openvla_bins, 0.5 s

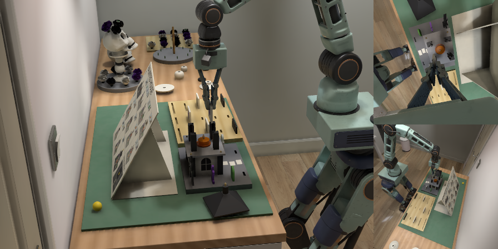R 73 -67 1715, 3 90 44, -99 8 -9, 4. Base. Camera 918, -4 -90 -43

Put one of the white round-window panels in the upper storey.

135 140 115 128 129 128 0 128 128 128
